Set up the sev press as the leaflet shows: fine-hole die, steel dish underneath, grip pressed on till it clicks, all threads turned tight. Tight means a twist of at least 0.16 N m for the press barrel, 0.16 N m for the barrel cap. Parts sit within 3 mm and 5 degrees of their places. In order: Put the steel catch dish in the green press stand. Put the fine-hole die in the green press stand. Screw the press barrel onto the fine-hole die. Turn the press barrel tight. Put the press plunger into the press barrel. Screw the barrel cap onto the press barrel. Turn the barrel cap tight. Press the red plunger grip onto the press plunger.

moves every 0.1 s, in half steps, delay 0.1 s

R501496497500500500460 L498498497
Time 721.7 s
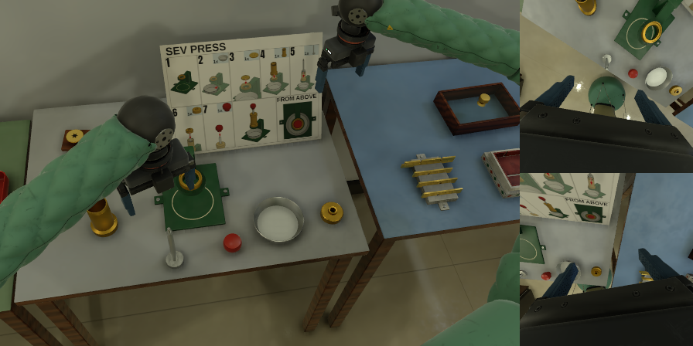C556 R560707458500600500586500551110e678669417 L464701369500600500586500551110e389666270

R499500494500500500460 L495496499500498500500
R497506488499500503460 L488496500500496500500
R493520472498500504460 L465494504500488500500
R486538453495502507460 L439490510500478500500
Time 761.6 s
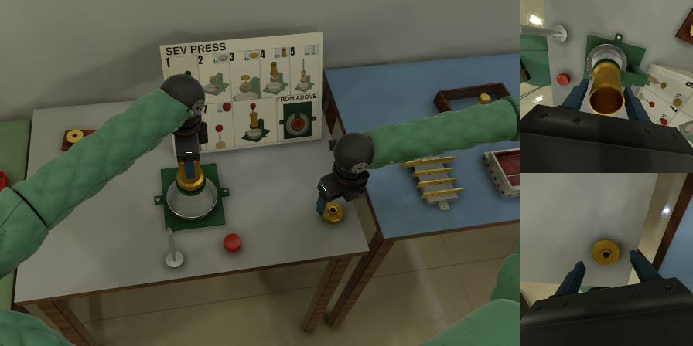C556 R563760404500600500588500548081e686684416 L473728409500600500484500599063e401671304

L499498498500500500460
L498498497500500500490
L498498497500518500490e504502507
L498500497500552500490
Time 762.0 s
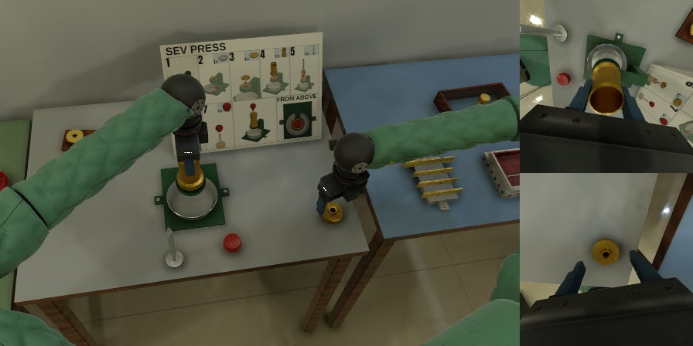C556 R563760404500600500588500548081e686684416 L473728409500600500484500599049e402671305

L498500497500582500500
L498500497500598500500e501526513
L498500497500606500500
L499500498500612500500
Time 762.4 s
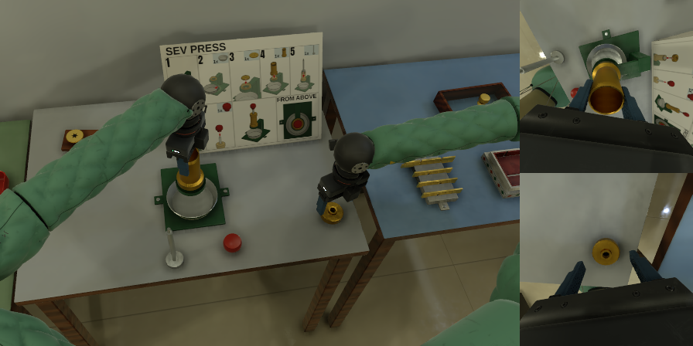C556 R563760404500600500588500548081e686684416 L473728409500600500537500593049e401673305

L499498498500610500500e500526512
L499498498500612500500
L499498498500610500500e503522512
L499498498500608500500
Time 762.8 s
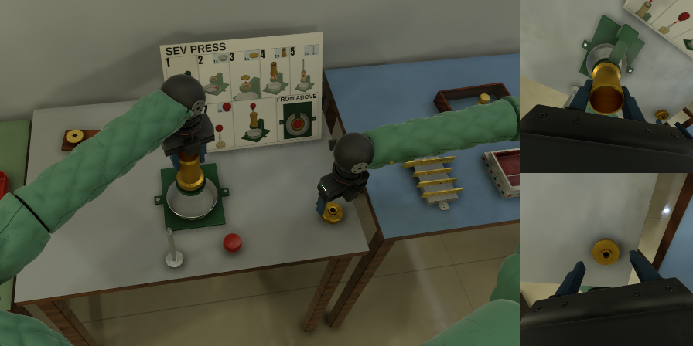C556 R562760404500600500588500548081e686684416 L473728409500600500594500534049e400678306

L499498498500610500500e502522511
L501498497500610500500
L501498497500610500500
L501498497500608500500e501524509
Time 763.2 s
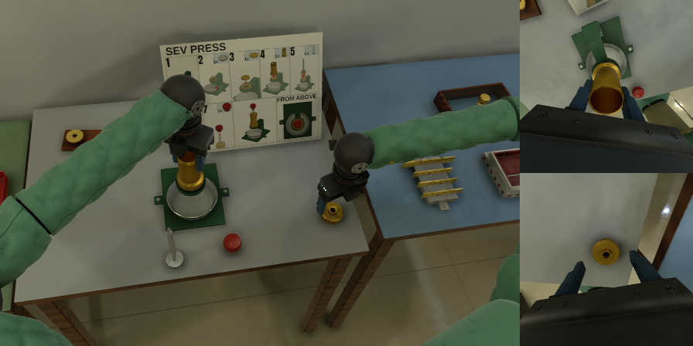C556 R563760404500600500588500548081e686684416 L473728409500600500589500454049e400682306

L501498497500610500500
L501498497500608500500e504516511
L501498497500608500500
L501498497500610500500
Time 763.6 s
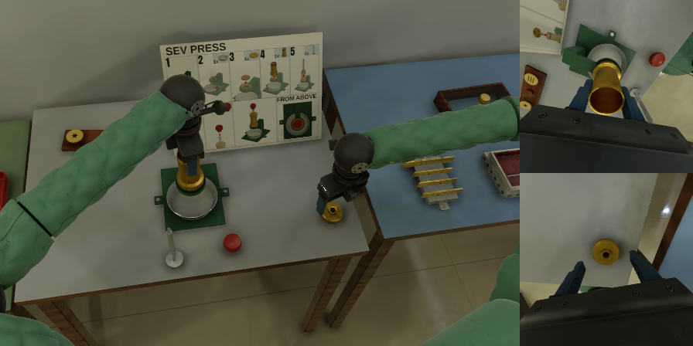C556 R563760404500600500588500548081e686684416 L472728409500600500516500401049e399686307

L501498497500608500500e504518511
L501498497500610500500
L501498497500610500500
L500496496500612500500e503518510
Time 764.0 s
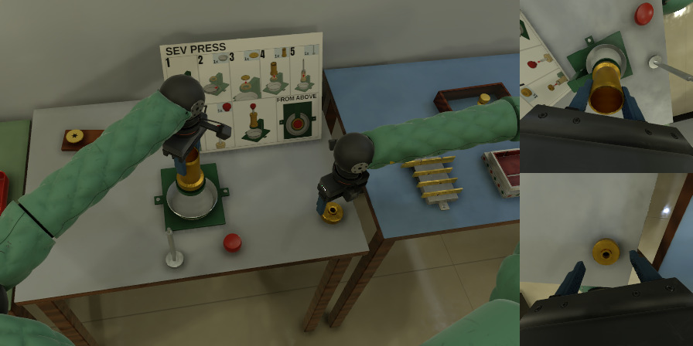C556 R563760404500600500588500548081e686684416 L472729409500600500439500421049e399689307

L500496496500604500500
L500496496500590500500
L500496496500566500500e506508510
L500496496500532500500
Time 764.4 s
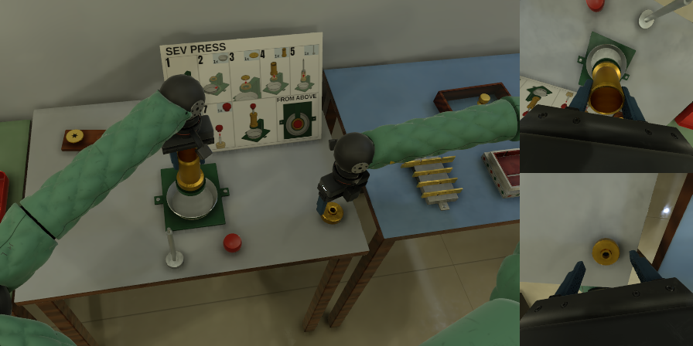C556 R563760404500600500588500548081e686684416 L473729409500600500401500483049e399691308

hold
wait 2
L500496496500500500514
hold
L500496496500498500500
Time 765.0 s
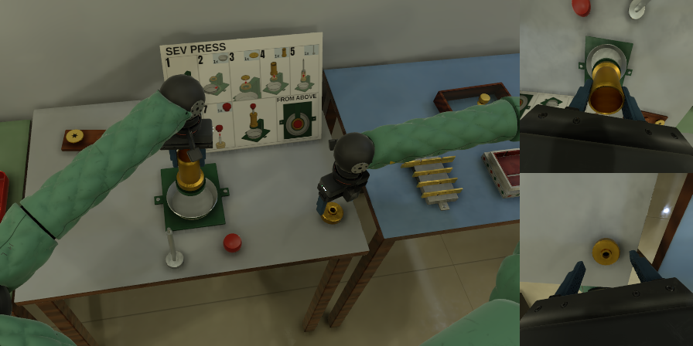C556 R563760404500600500588500548081e686684416 L473729409500600500400500491049e399691308

hold
hold
hold
L499498498500480500500
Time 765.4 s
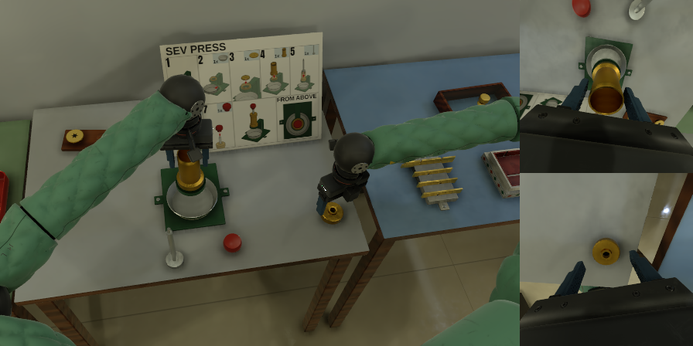C556 R563760404500600500588500548081e686684416 L473728409500600500400500490063e399691308

L501498497500448500500
L501498497500422500500
L501498497500408500500e503496505
L498498497500404500500
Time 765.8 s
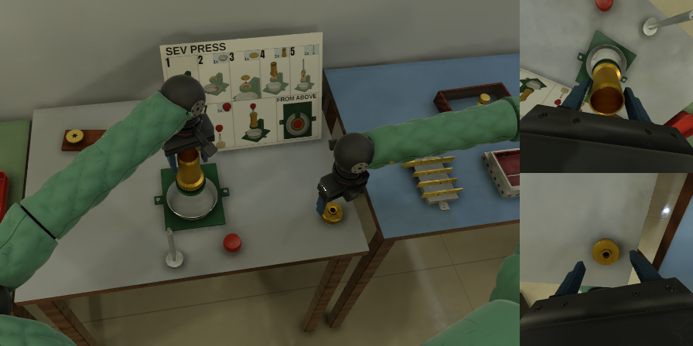C556 R563760404500600500588500548081e686684416 L473729409500600500414500448063e399691308

L498496497500402500500e501494502
L501498497500400500500
L501496497500400500500e506488506
L499498498500402500500
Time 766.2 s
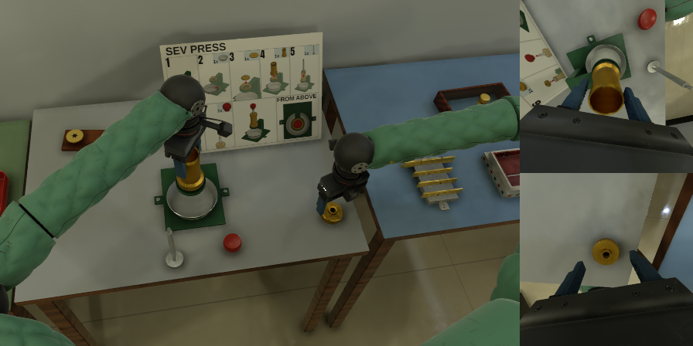C556 R563760404500600500588500548081e686683416 L473729409500600500473500404063e399688307

L499496498500402500500
L501496497500402500500e503496505
L498498497500400500500
L498498497500400500500e505488504
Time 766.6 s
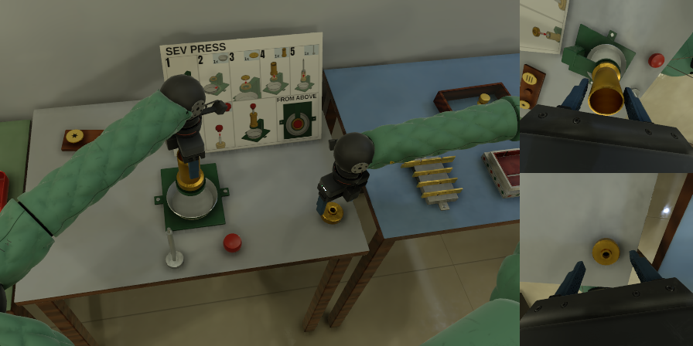C556 R563760404500600500588500548081e686684416 L473729409500600500546500411063e400685307

L501498497500400500500
L501496497500402500500
L499496498500400500500e505490504
L499496498500400500500
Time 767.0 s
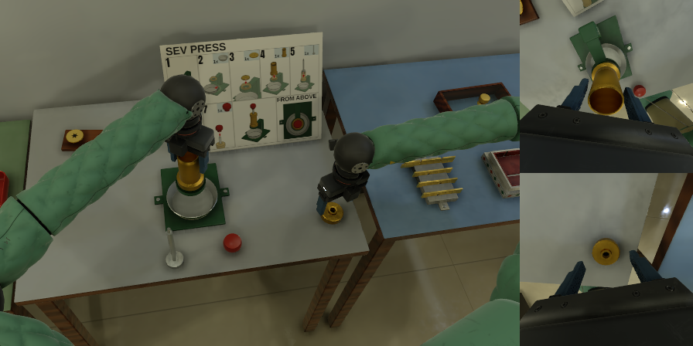C556 R563760404500600500588500548081e686684416 L473729409500600500595500468063e400682306

L501496497500400500500
L500498496500402500500e505490504
L498498497500402500500
L499496498500402500500e505488504
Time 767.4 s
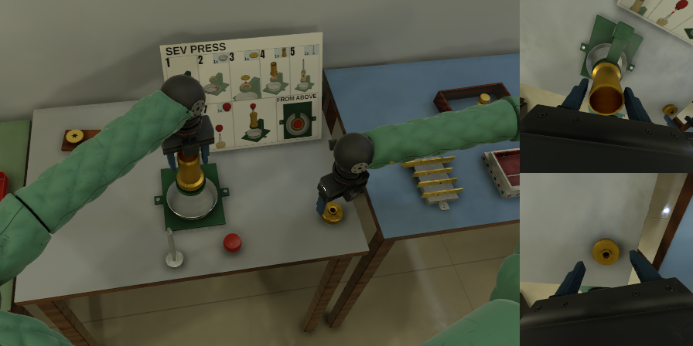C556 R563760404500600500588500548081e686684416 L473729409500600499591500541063e400678306

L501496497500400500500
L501496497501402502500e505490504
L499498498501400502500e507484505
L499498498502402499500
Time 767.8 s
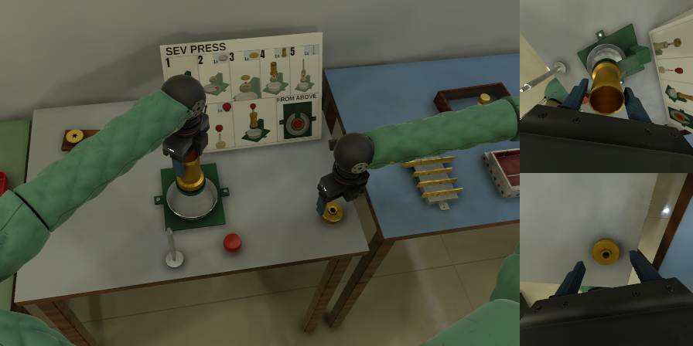C556 R563760404500600500588500548081e686684416 L473729409500600500537500593063e401675305

L500496496502412499500
L498496497500434500500
L499498498500470500500e504498507
hold
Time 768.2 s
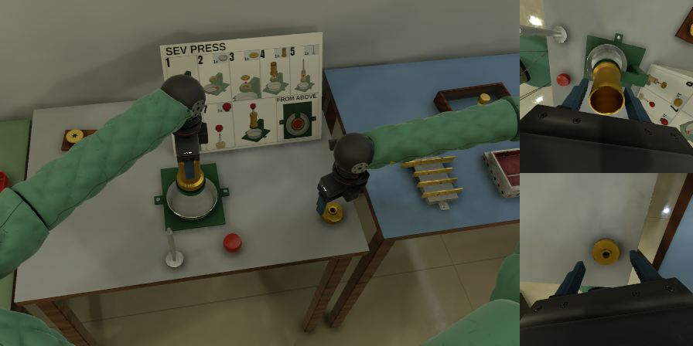C556 R563760404500600500588500548081e686684416 L473729409500600500482500598063e401671305

hold
hold
L500496496500500500460
L501496497500500500460
L499496498500500500460
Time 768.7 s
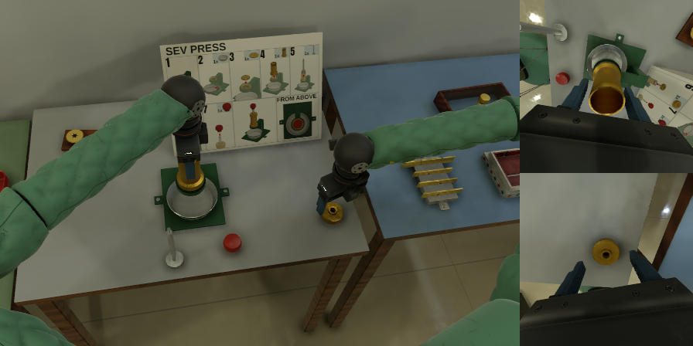C556 R563760404500600500588500548081e686684416 L473729409500600500481500598055e402671304

L500498496500500500460
L500498496500500500490
L500498496500500500490
L500498496500518500490
L501498497500552500500
L501498497500582500500e499524510
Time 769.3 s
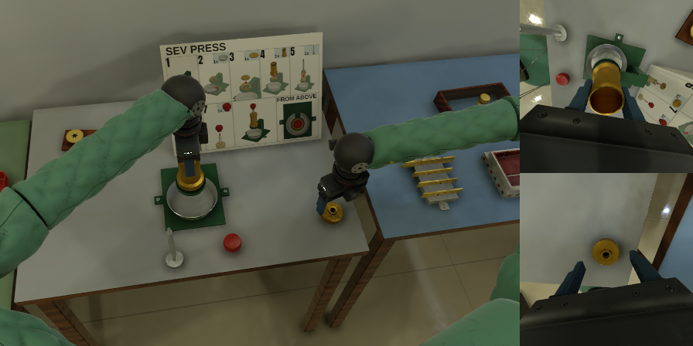C556 R563760404500600500588500548081e686684416 L473729409500600500486500599050e401671304

L501498497500600500500
L500498496500608500500e499528510
L500498496500610500500
L501498497500610500500e503522512
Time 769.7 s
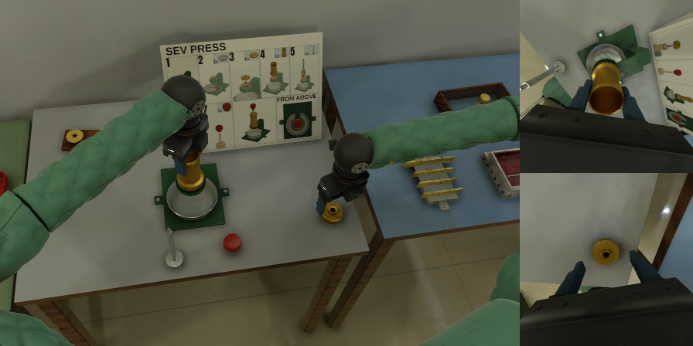C556 R563760404500600500588500548081e686684416 L473729409500600500554500584050e401675305

L501498497500608500500
L501498497500610500500
L501498497500608500500e503522512
L501498497500608500500
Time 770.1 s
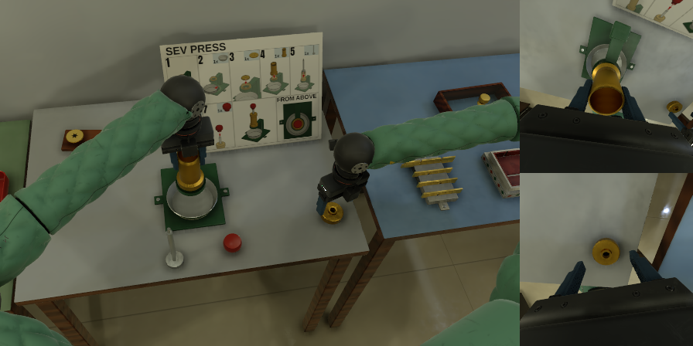C556 R563760404500600500588500548081e686684416 L473729409500600500599500517050e400680306

L501498497500610500500
L500498496500608500500e502524511
L501498497500608500500
L501498497500610500500e505516513
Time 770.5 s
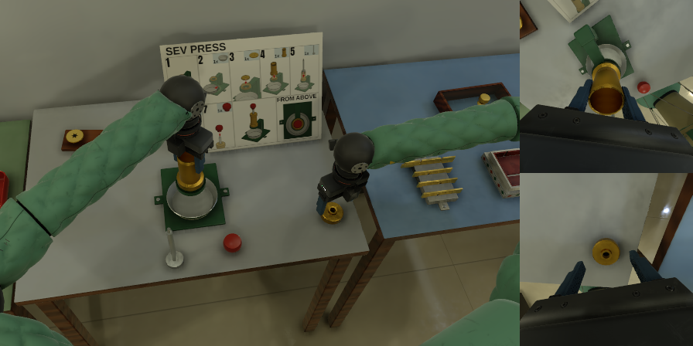C556 R563760404500600500588500548081e686684416 L473729409500600500579500439050e400683306

L501498497500608500500
L501496497500610500500
L501496497500610500500e504518511
L501496497500610500500
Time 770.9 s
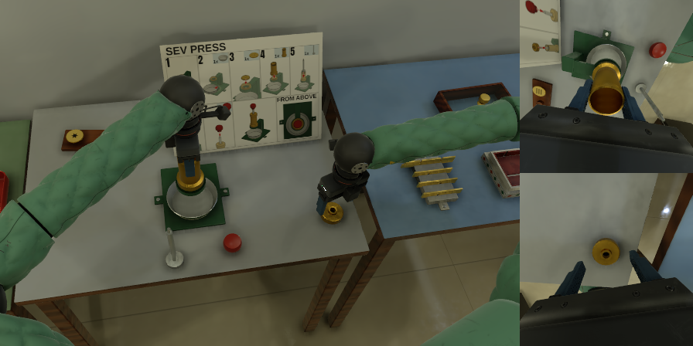C556 R563760404500600500588500548081e686684416 L473729409500600500509500400050e399687307

L501496497500608500500
L500496496500608500500e504516511
L500496496500610500500
L500496496500602500500
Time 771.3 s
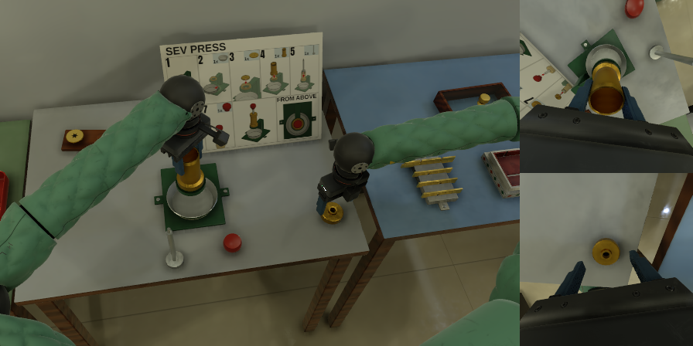C556 R563760404500600500588500548081e686684416 L473729409500600500432500427050e399689307

L501496497500592500500e502516508
L501496497500568500500
L501496497500530500500
hold
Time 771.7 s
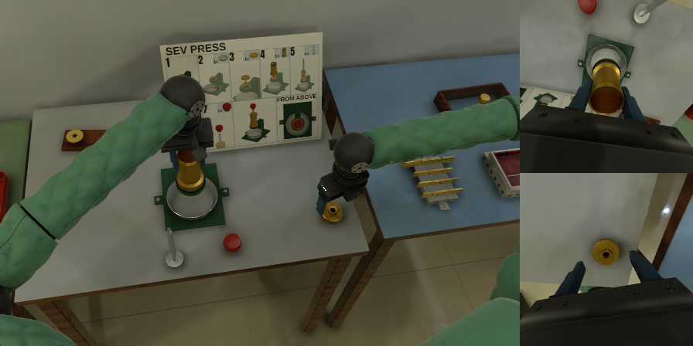C556 R562760404500600500588500548081e686683416 L473729409500600500401500485050e399691308

hold
L500496496500500500513
hold
hold
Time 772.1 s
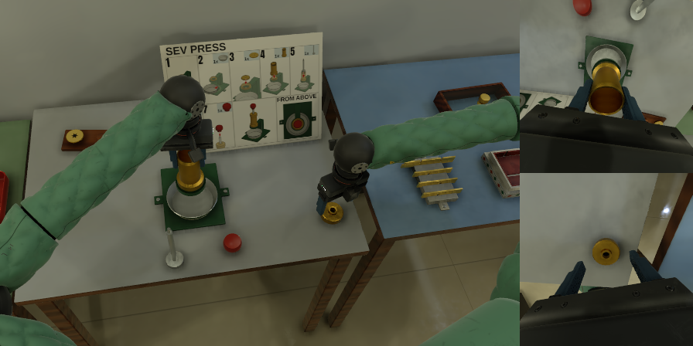C556 R563760404500600500588500548081e686683416 L473729409500600500401500489055e399691308

hold
L499498498500492500500
L499498498500464500500
L499498498500432500500e502498503
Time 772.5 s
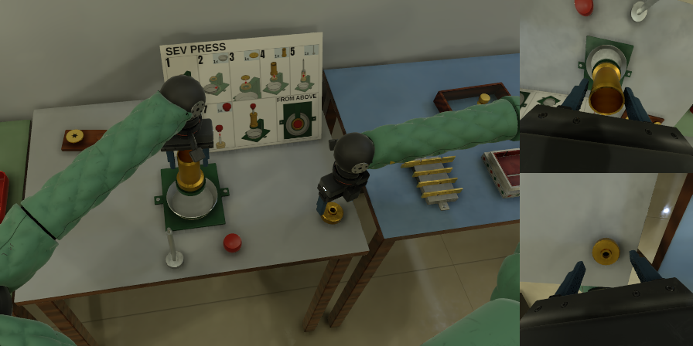C556 R563760404500600500588500548081e686683416 L473729409500600500402500482063e399691308

L499498498500408500500
L501498497500394500500e506490506
L501498497500394500500
L498496497500390500500
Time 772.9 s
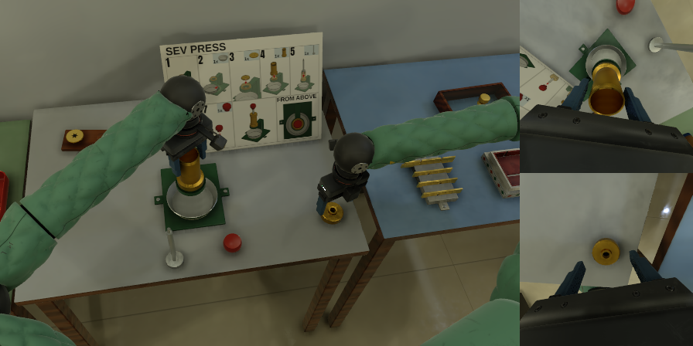C556 R563761404500600500588500548081e686684416 L473729409500600500436500423063e399689308

L498496497500390500500e501494502
L498498497500390500500
L501496497500390500500e505486504
L501498497500392500500
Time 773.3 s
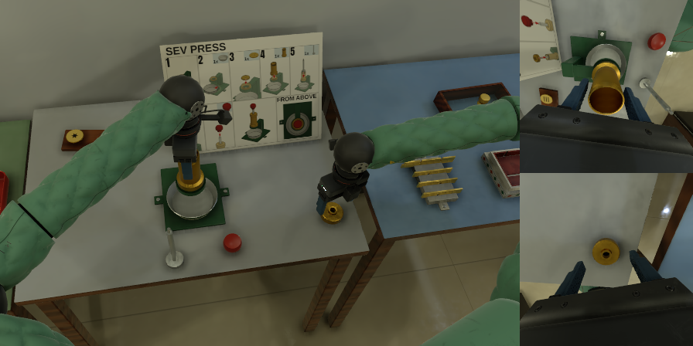C556 R563760404500600500588500548081e686684416 L473729409500600500515500401063e399687307

L501494497500392500500
L501498497500390500500e507490508
L499498498500392500500
L499496498500392500500
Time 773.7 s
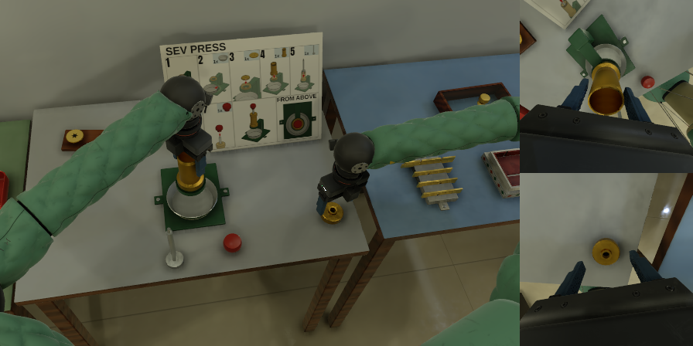C556 R563760404500600500588500548081e686684416 L473729409500600500583500444063e400683306

L499496498500392500500e506488506
L501498497500390500500
L500496496500392500500
L498496497500392500500e505488504
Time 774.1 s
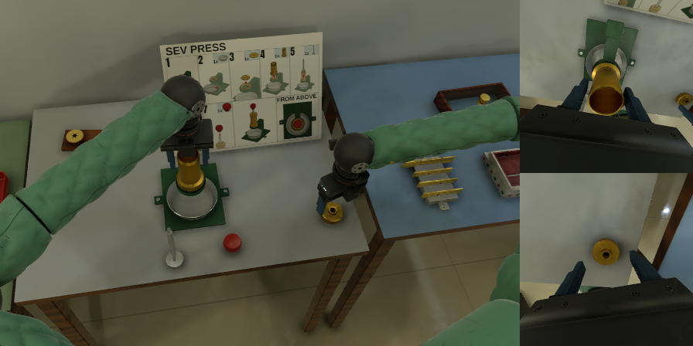C556 R563760404500600500588500548081e686684416 L473729409500600500595500532063e400679306

L499496498500390500500
L501498497500390500500e509484507
L500498496500390500500
L498496497503394501500
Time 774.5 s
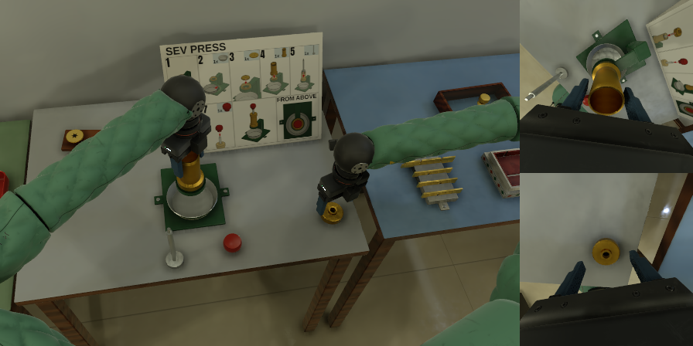C556 R563761404500600500588500548081e686684416 L473729409500600499549501587063e401676305

L499496498502402499500e506490506
L499498498500416500500
L501496497500450500500
hold
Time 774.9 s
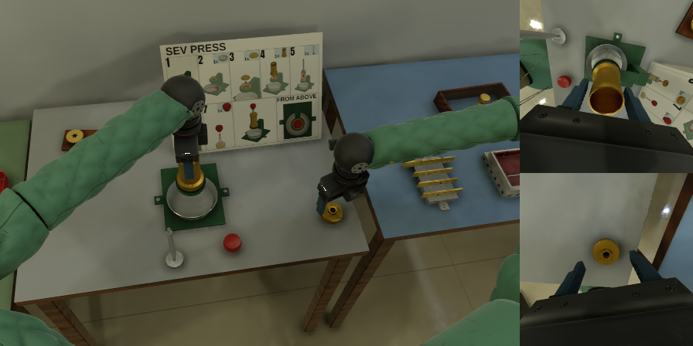C556 R563760404500600500588500548081e686684416 L473729409500600500482500598063e401672305

hold
hold
L498498497500500500460
L499498498500500500460
L499498498500500500460
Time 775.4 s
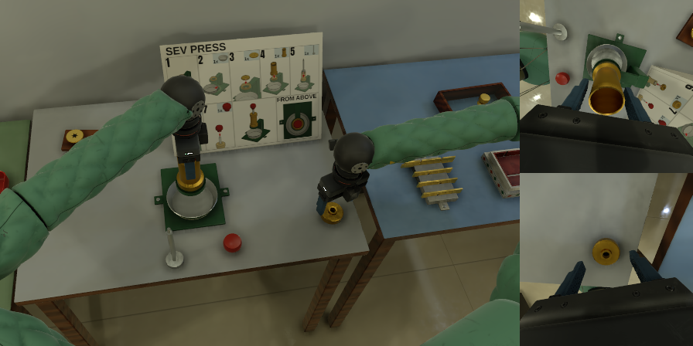C556 R563760404500600500588500548081e686684416 L473729409500600500481500598057e401672305

L501498497500500500460
L500496496500500500490
L500496496500500500490
L501498497500520500490
L501498497500552500500e503510510
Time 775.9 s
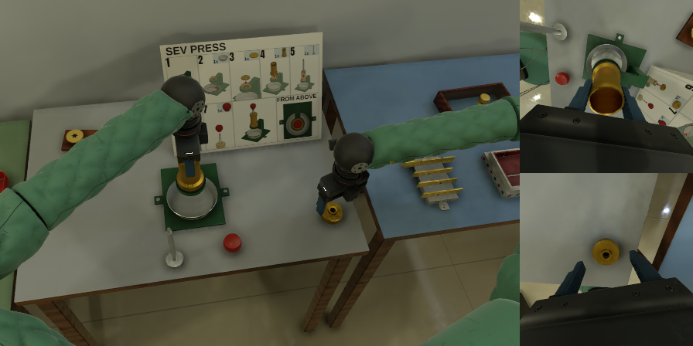C556 R563760404500600500588500548081e686684416 L473729409500600500483500599050e401672305

L501498497500580500500
L501498497500598500500
L500498496500606500500e501526513
L500498496500610500500
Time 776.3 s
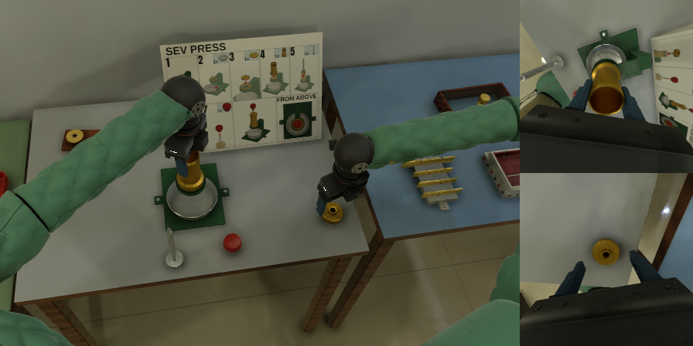C556 R563760404500600500588500548081e686684416 L473729409500600500544500590050e401675305

L501498497500610500500e500528512
L501498497500608500500
L501498497500612500500e503522512
L501498497500610500500
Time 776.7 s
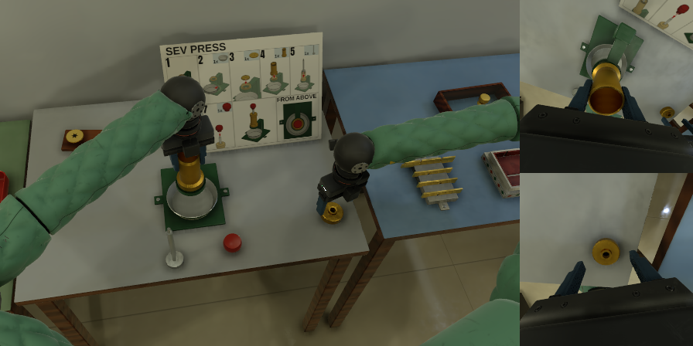C556 R563760404500600500588500548081e686684416 L473729409500600500598500517050e400680306

L501498497500610500500
L500498496500608500500e501524509
L500498496500610500500
L501498497500610500500e504518511
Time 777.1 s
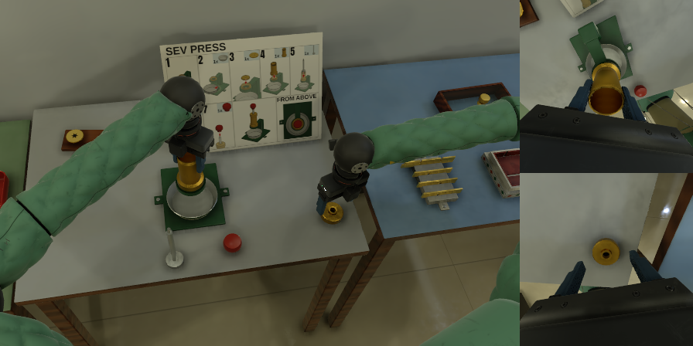C556 R563760404500600500588500548081e686684416 L473729409500600500585500447050e400683306

L501496497500608500500
L501496497500608500500
L500496496500610500500e503516510
L501496497500610500500
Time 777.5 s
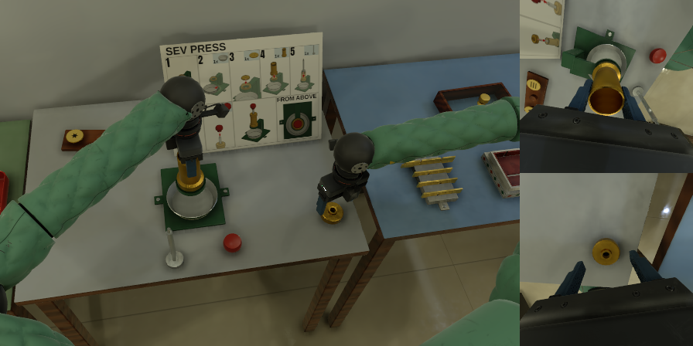C556 R562760404500600500588500548081e686684416 L473729409500600500508500400050e399686307

L501496497500608500500
L501496497500608500500e504516511
L500496496500608500500
L500496496500610500500
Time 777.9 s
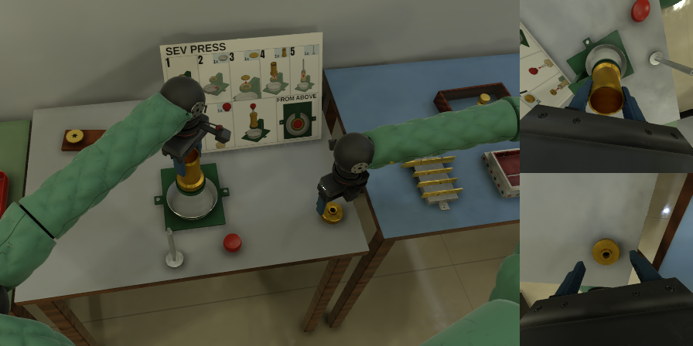C556 R562760404500600500588500548081e686684416 L473729409500600500440500420050e399689307

L500496496500604500500e503518510
L501496497500594500500
L501496497500568500500
L499496498500534500500
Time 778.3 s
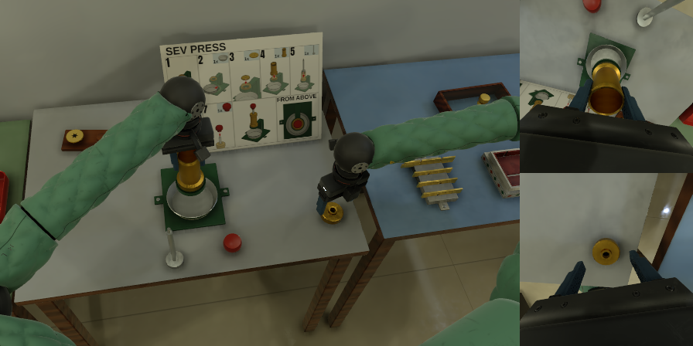C556 R563760404500600500588500548081e686684416 L473729409500600500401500483049e399692308

hold
hold
L501496497500504500516
hold
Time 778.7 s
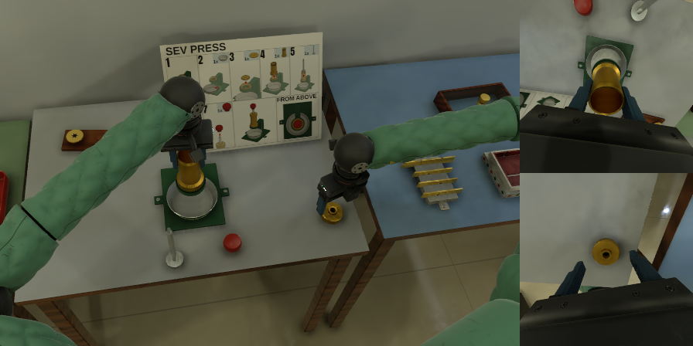C556 R563760404500600500588500548081e686684416 L473729409500600500401500487050e399692308

hold
L498498497
hold
hold
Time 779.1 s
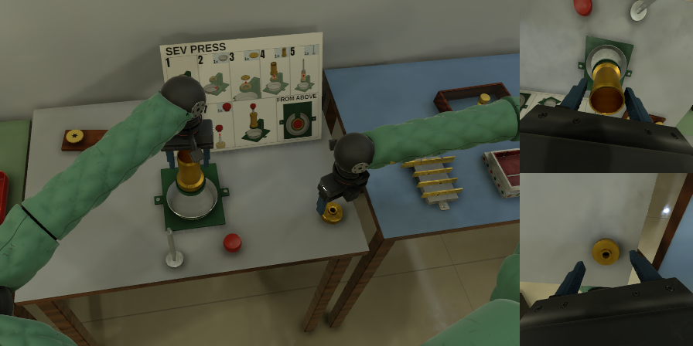C556 R563760404500600500588500548081e686684416 L473729409500600500401500488066e399692308

hold
L501488497500498500500
L501476497500494500500e507486508
L500448496500486500500
L497426490500478500500
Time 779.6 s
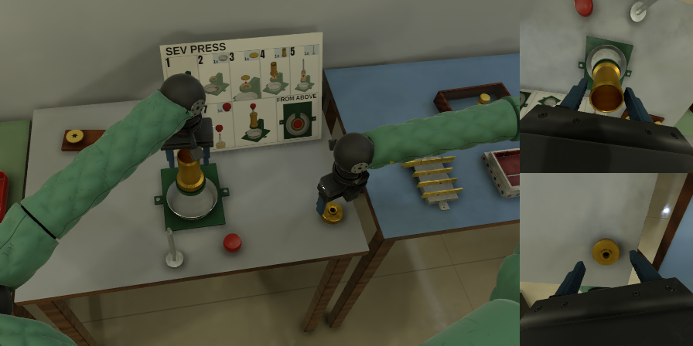C556 R562760404500600500588500548081e686684416 L473727409500600500401500486066e400690308

L492426467502464499500
L488448435500452500500
L481482412500446500500e469488439
L479512401500446500500
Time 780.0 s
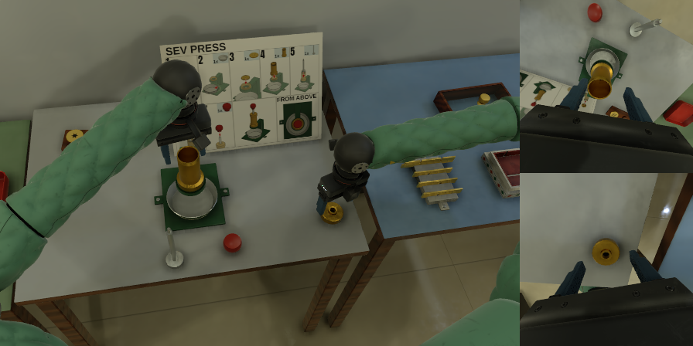C556 R563760404500600500588500548081e686684416 L471714402500600500408500461066e398684303

L480524398500446500500
L481526400499446498500
L482530406499450498500
L485534419499456498500e474518432
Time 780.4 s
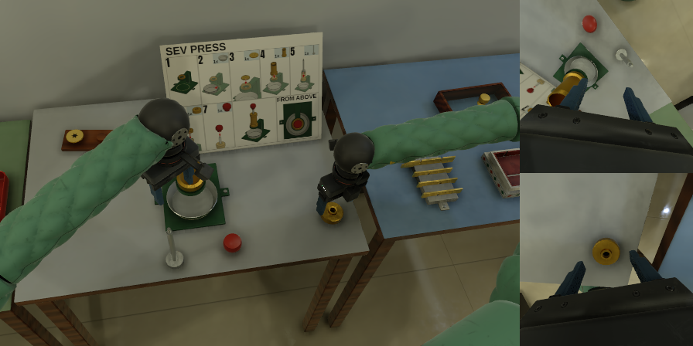C556 R563760404500600500588500548081e686684416 L467718381500600501431500427066e389685284

L491534445498470501500e485512458
L494528471498482501500
L499516491
L499506498
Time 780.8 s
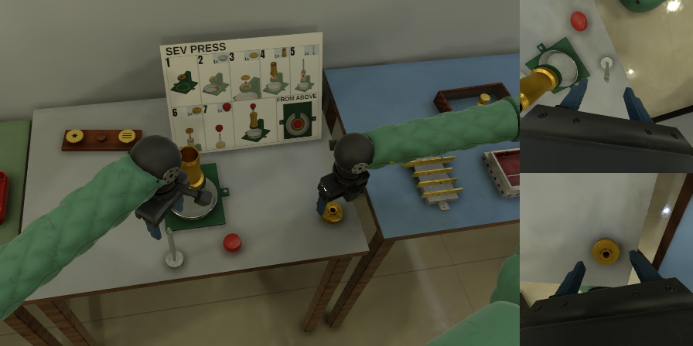C556 R563760404500600500588500548081e686684416 L465725369500600500451500413066e385687273

hold
hold
hold
hold
hold
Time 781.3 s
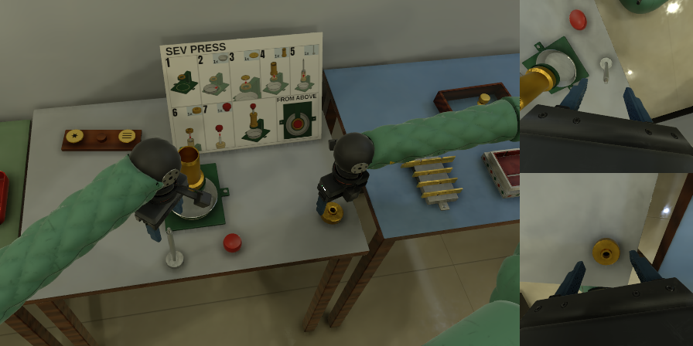C556 R562760404500600500588500548081e686684416 L465726369500600500452500413066e385688273

L501502497500500500474
L501508497
L501518497
L500530496
L500540496
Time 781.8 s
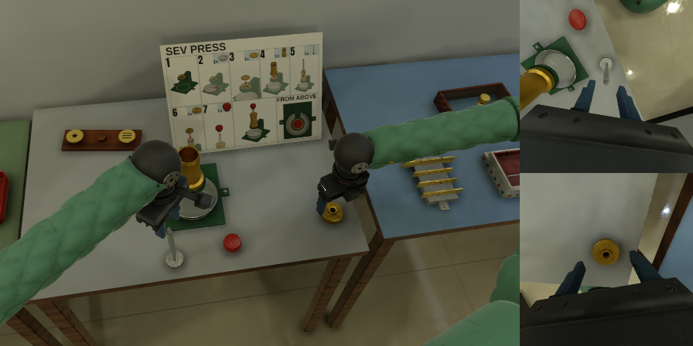C556 R563760404500600500588500548081e686684416 L465729369500600500452500413040e385689273

L501544497
L501544497
L499542498e499518503
L499532498
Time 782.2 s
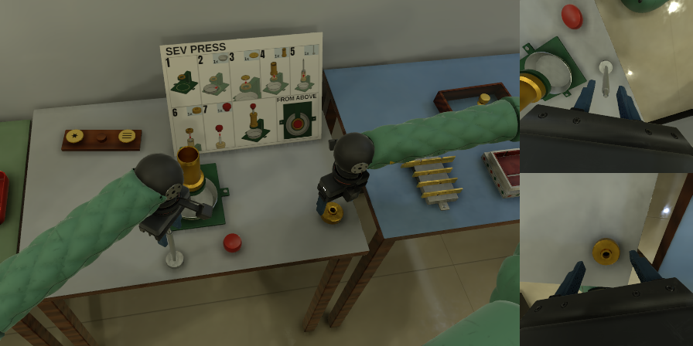C556 R562760404500600500588500548081e686684416 L465739368500600500452500413040e384694273

L501520497
L501510497
hold
hold
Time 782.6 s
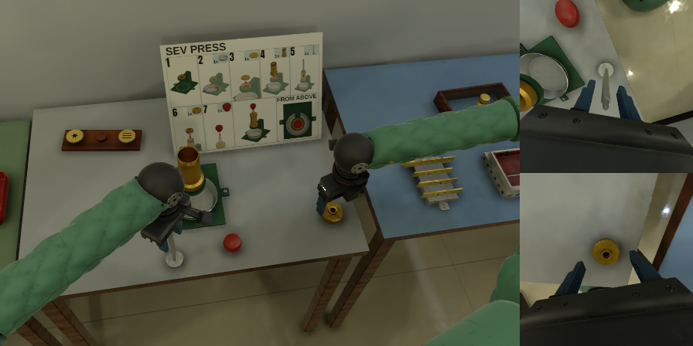C556 R563760404500600500588500548081e686684416 L465744368500600500452500413040e384696272

hold
L499498498500500500460
hold
hold
hold
